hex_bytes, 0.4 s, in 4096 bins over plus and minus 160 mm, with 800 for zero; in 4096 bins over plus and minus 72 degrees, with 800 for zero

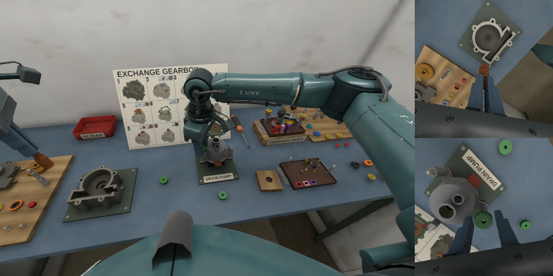R -18 381 341, 0 100 -1, -40 -1 -92, 35. L -378 257 228, 0 100 1, 55 1 -84, 5. Base. Head -9 45. Camera 1358, 0 70 71, 100 0 0

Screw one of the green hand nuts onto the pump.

800800800802804C20FF9800800800800800800FFF800800800800800
